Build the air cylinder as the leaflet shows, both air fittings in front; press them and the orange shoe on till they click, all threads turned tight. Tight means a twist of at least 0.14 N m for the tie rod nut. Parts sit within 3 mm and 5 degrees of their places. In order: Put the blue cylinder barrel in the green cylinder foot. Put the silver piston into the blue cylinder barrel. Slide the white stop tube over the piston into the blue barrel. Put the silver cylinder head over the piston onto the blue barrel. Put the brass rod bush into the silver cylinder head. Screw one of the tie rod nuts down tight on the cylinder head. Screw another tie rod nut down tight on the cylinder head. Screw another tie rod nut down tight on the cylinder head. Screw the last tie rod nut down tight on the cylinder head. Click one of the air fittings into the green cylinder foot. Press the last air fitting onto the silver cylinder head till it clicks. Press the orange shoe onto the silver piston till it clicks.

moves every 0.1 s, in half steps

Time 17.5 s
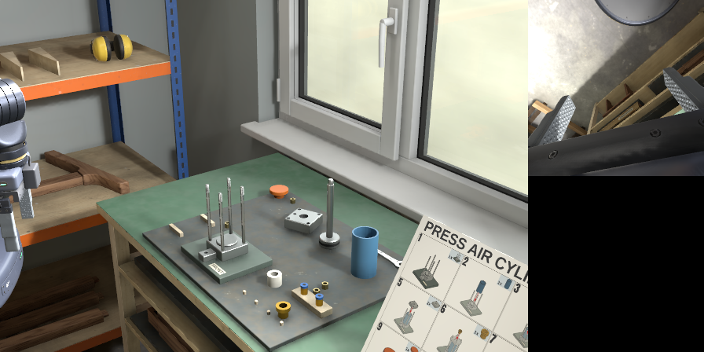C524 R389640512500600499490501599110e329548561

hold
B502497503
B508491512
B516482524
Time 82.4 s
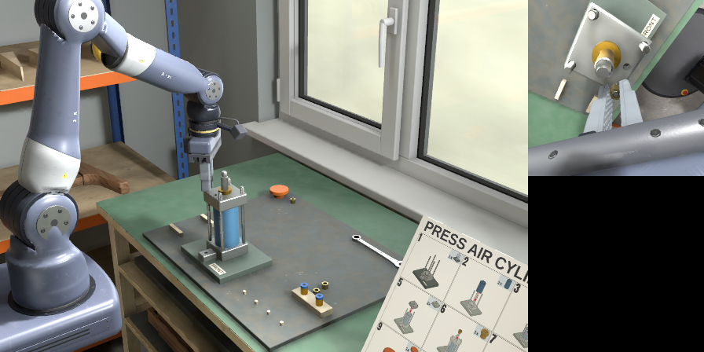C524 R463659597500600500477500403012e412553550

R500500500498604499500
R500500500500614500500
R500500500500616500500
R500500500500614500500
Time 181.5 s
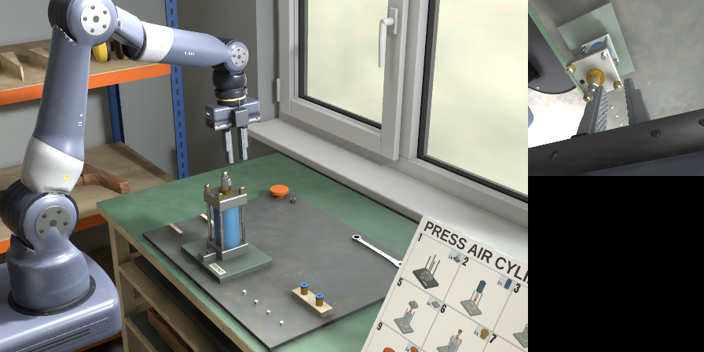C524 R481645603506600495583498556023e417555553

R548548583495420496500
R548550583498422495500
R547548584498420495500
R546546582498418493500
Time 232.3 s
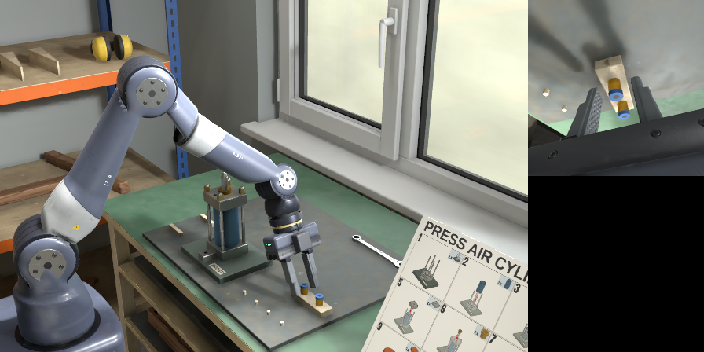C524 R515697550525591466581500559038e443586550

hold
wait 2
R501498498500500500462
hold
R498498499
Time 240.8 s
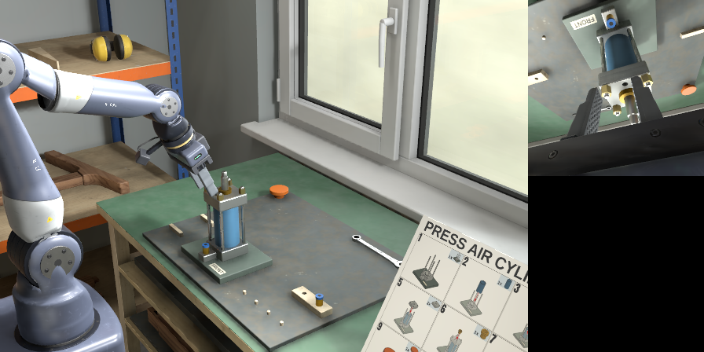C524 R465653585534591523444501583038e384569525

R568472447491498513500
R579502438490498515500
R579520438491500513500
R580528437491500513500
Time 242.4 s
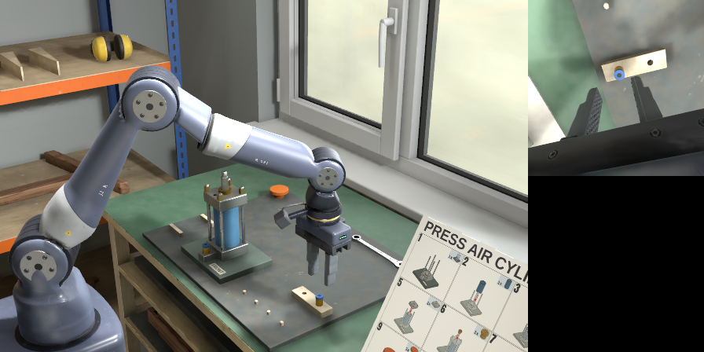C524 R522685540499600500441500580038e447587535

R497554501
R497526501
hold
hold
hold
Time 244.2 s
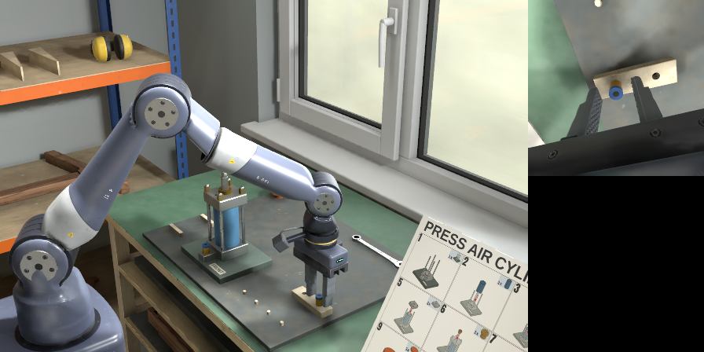C524 R521696541500600500441500580038e452591536

hold
hold
hold
hold
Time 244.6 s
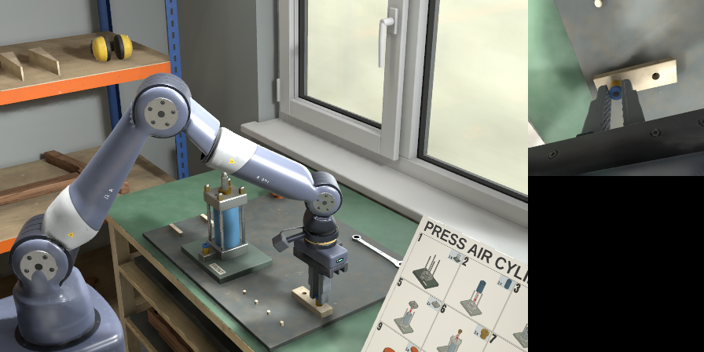C524 R521696541500600500441500580015e451591536

hold
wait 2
R500488500
R497466501
R484448513
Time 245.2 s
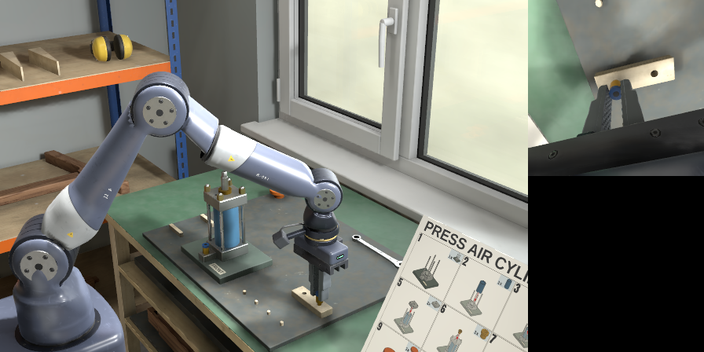C524 R521693541500600500441500580014e450590536

R461436534
R444434551500502500500
R437436557
R435436558
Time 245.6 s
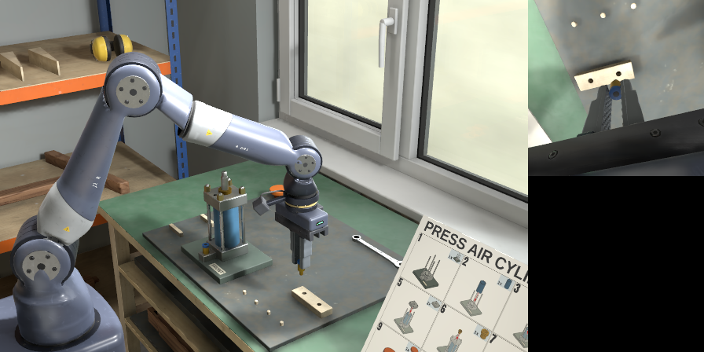C524 R511679551500600499441501581014e437581539

R435436558
R435438558502502501500
R435438558
R437438559499502502500
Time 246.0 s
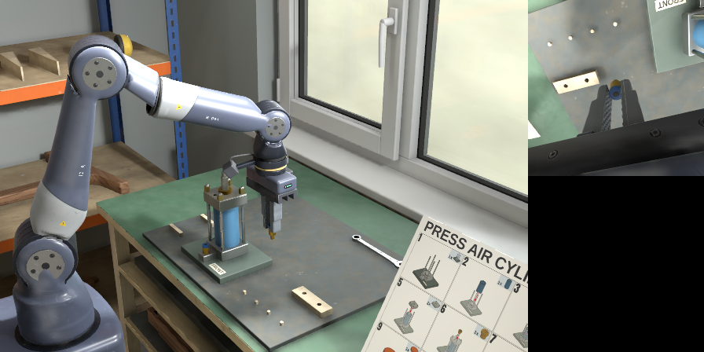C524 R496665564501600500442500582014e422574541

R437438559
R437438559
R435438558
R435438558
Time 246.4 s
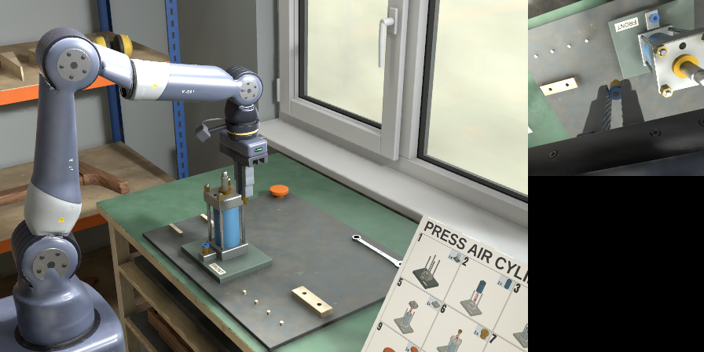C524 R482652577500600499443501582014e410571541

R437438559500502500500
R441464554
R447510548
R464542533
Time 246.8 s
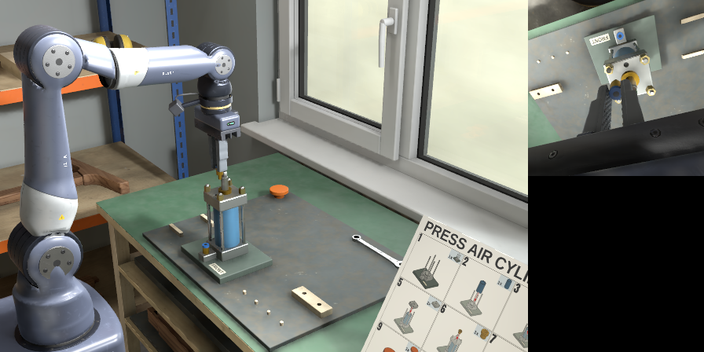C524 R469645590501600499444501583014e404569540

R484550513
R495538502
R501518498
hold
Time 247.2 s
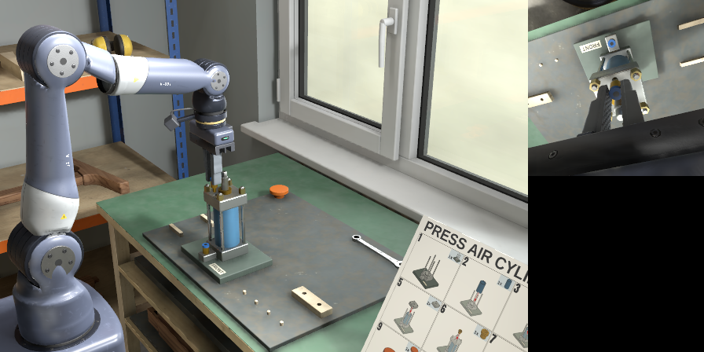C524 R467653592500600499443501582014e404570542

R501498498
hold
R501500498
R501506498
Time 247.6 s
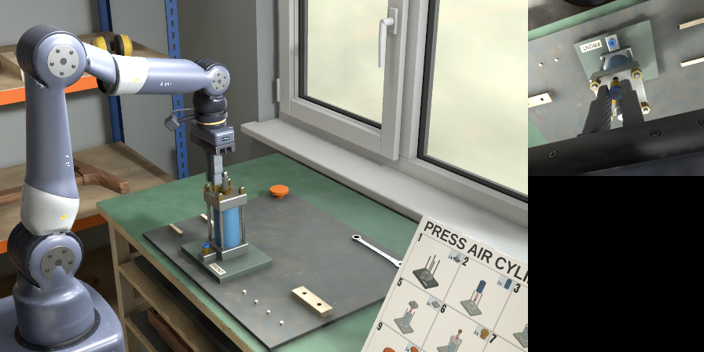C524 R467653591500600499443501582014e404570542

R501508498
R501506498
R501504498
R501504498
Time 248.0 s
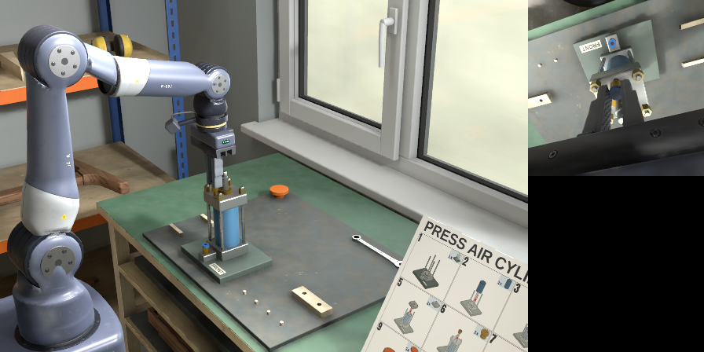C524 R467655591500600499443501582014e405570542

R501504498
R499504497
R499506497
R501504498
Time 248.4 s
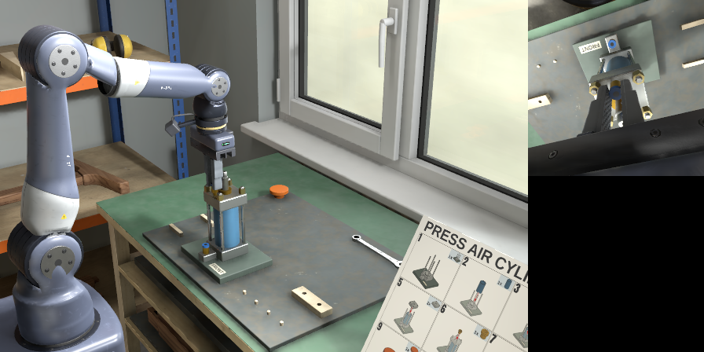C524 R467656591500600499443501582014e405570542

hold
hold
R501506498
R501514498
R501516498
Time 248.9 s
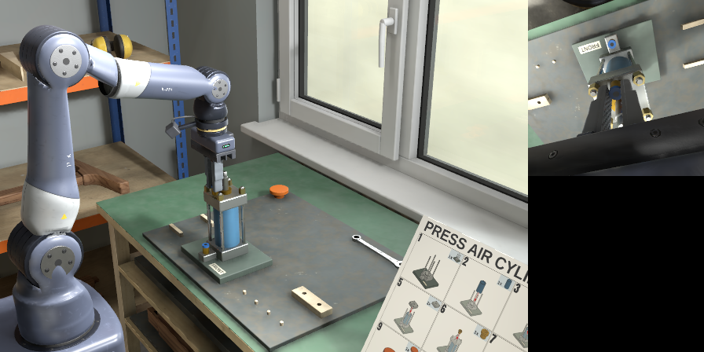C524 R467657591500600499443501582014e406570542

R501512498
R501518498
R501524498
hold
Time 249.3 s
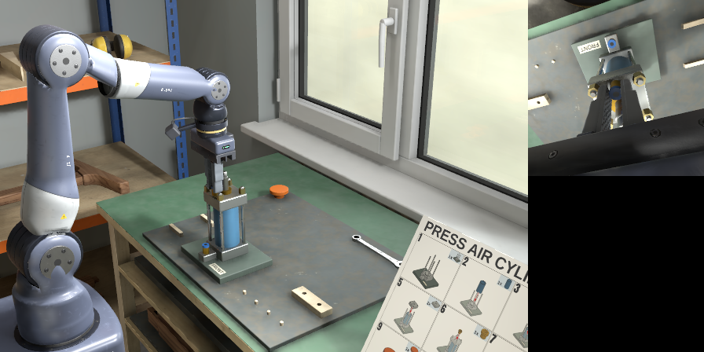C524 R467658591501600500443501582015e406570543

R499524497
R501520498499502502500
R501520498
hold
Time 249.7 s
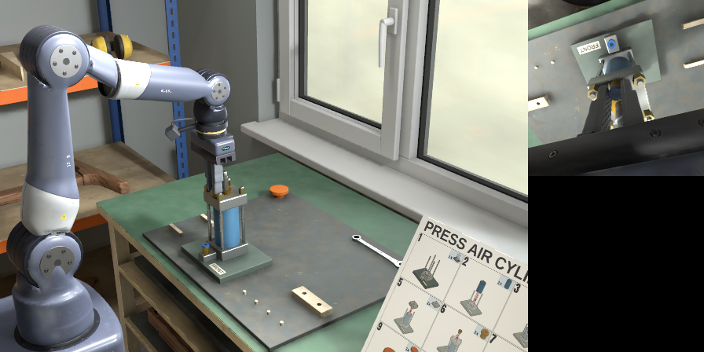C524 R467658591501600500444500583014e406570543

R501514498
R499506497
R498500499
R498494499
hold
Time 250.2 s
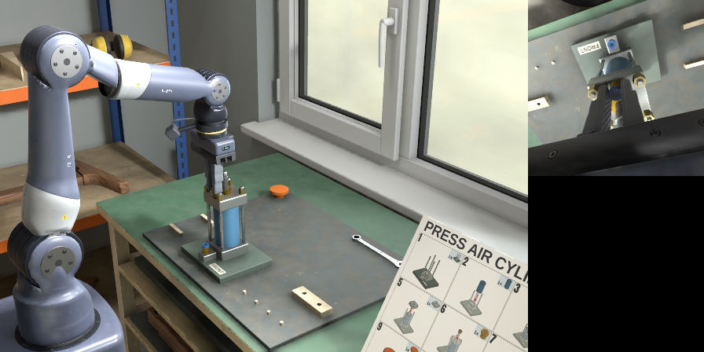C524 R467658591500600500444501583014e406570542

hold
R498494499500500500510
R498492499500500500508
hold
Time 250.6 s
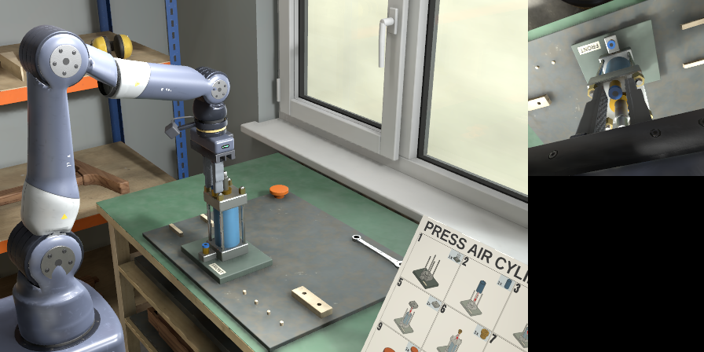C524 R467657592500600500444501583022e405570542

R501500498
hold
hold
R499496497
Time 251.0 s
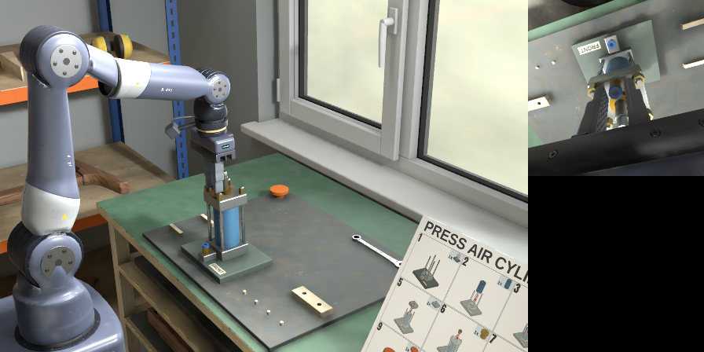C524 R467657591500600499444501583022e405570542

R499480497
R500458500
R503430503
R506416513
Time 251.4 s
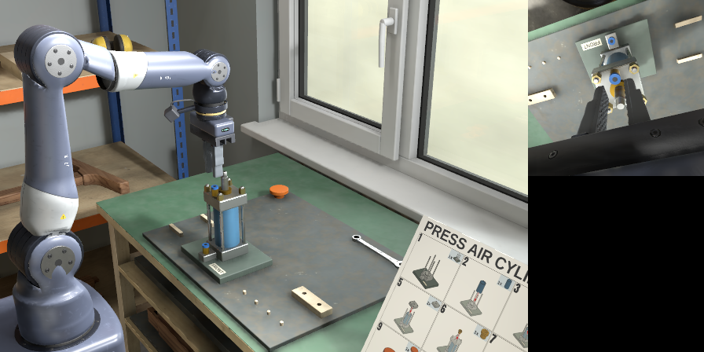C524 R468646592500600500444501583022e404570541

R518446541503498497500
R533490571505498493500
R539526583505500491500
R538546585505500491500
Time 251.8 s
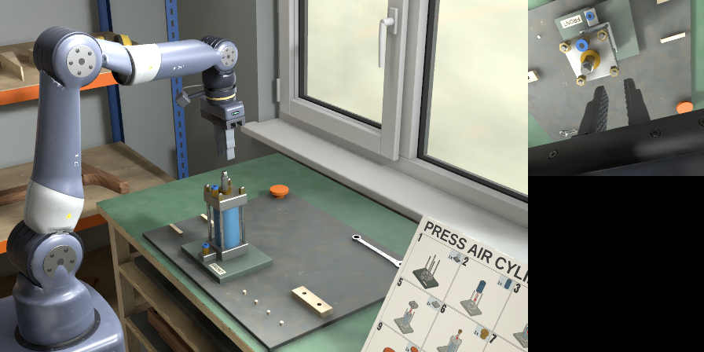C524 R474645607505600503444501583022e410572548

R537552583507498492500
R537554583508498490500
R537554581508500490500
R537554581507500492500
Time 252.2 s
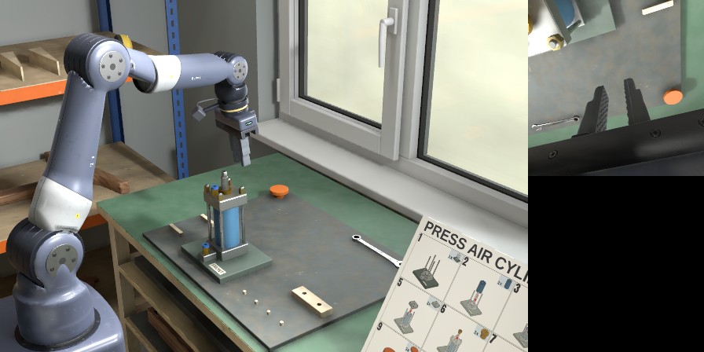C524 R483656626511599507443500582022e419577560

R537554581507498492500
R537552583505498491500
R535552582506498490500
R537552583508500490500
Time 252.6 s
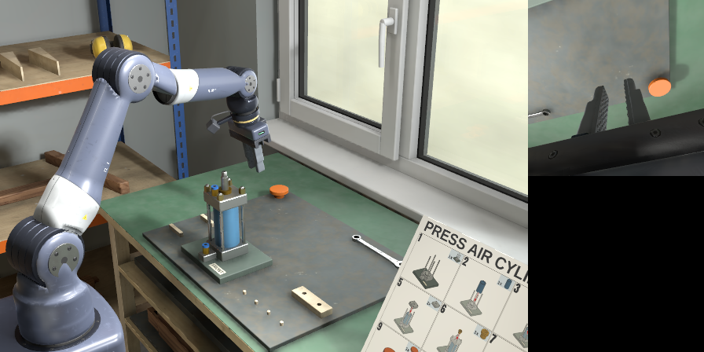C524 R491668645517598512442501581022e428587574

R537552581507500492500
R537552581507498492500
R537552583508498490500
R537550581508498490500
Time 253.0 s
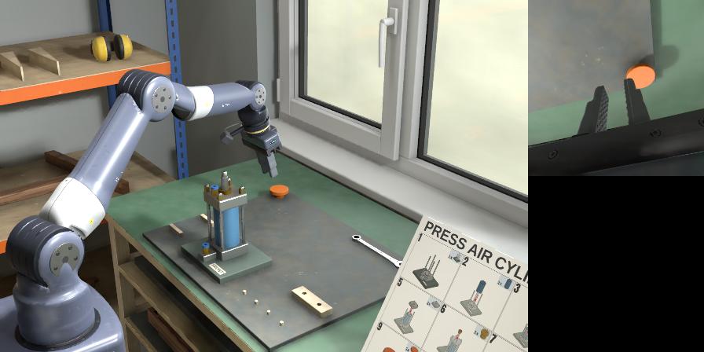C524 R499680663523596516441500581022e435602587

R536550578507498492500
R532548572507500492500
R522544549
R511538521503500497500
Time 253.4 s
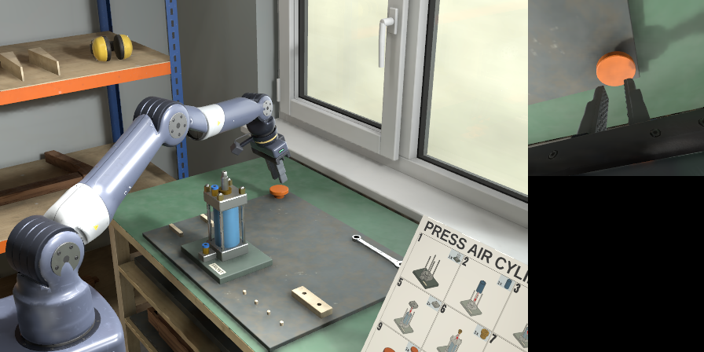C524 R505690676527594520441500581022e440619597

R504522506
hold
hold
hold
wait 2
